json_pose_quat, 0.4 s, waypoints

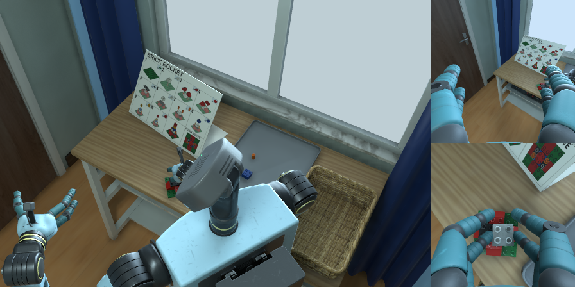R 544 -118 86, 61 -14 -78, -22 -98 0, 21, tips 19 -19 131, 19 19 131, -19 21 132, -19 -22 132. L 346 342 512, 87 -40 -27, -43 -90 -6, 112, tips 19 66 131, 19 -66 131, -19 -66 131, -19 66 131. Base. Camera -402 297 1467, 55 -33 -76, -51 -86 0
{"right": {"position": [0.544, -0.118, 0.086], "rotation": [0.037, 0.937, -0.105, 0.330], "gripper": 0.021, "thumb": [0.019, -0.019, 0.131], "index": [0.019, 0.019, 0.131], "middle": [-0.019, 0.021, 0.132], "ring": [-0.019, -0.022, 0.132]}, "left": {"position": [0.346, 0.342, 0.512], "rotation": [0.111, 0.773, -0.193, 0.593], "gripper": 0.112, "thumb": [0.019, 0.066, 0.131], "index": [0.019, -0.066, 0.131], "middle": [-0.019, -0.066, 0.131], "ring": [-0.019, 0.066, 0.131]}, "base": [0.000, 0.000, 0.000]}

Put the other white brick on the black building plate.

{"right": {"position": [0.553, -0.107, 0.078], "rotation": [0.055, 0.931, -0.148, 0.329], "thumb": [0.019, -0.018, 0.131], "middle": [-0.019, 0.007, 0.127], "ring": [-0.019, -0.007, 0.127]}, "left": {"position": [0.346, 0.341, 0.512], "rotation": [0.111, 0.773, -0.194, 0.594]}, "base": [-0.001, 0.000, 0.000]}
